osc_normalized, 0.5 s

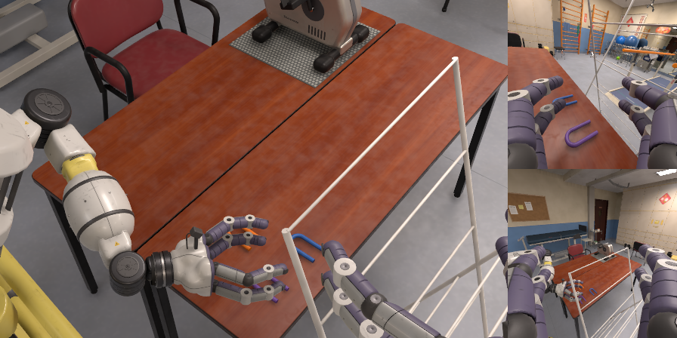R 510 -453 1491, 55 83 -9, 84 -55 2, 202, tips 29 -117 235, 29 116 235, -29 116 235, -29 -116 235. L 660 -19 879, 86 -49 -16, -47 -87 15, 129, tips 29 78 235, 29 -77 235, -29 -77 235, -29 77 235. Camera 71 -621 2126, 45 49 -74, 72 -70 -3

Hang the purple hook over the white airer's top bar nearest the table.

[0.000, 0.000, 0.000, 0.000, 0.000, 0.000, -1.00, 0.000, 0.000, 0.000, 0.000, 0.000, 0.000, 0.000, 0.000, 0.000, 0.000, 0.000, 0.000, -0.029, 0.020, -0.501, 0.248, 0.036, 0.333, -0.28, 0.000, 0.000, 0.000, 0.000, 0.000, 0.000, 0.000, 0.000, 0.000, 0.000, 0.000, 0.000]
